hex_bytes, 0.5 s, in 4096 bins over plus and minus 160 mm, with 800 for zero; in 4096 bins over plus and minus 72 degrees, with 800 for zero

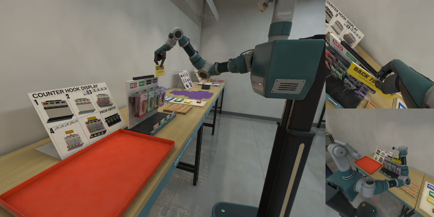R -18 27 1114, -1 100 0, -97 -1 26, 0, tips 15 40 124, 23 53 125, 6 53 125, -10 43 56, -22 42 51. Base. Camera 400, 1 28 96, 100 -2 0

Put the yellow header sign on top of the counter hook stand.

BEFA566866397778B8FFF800800800800800800800800800800800800800800800800800800
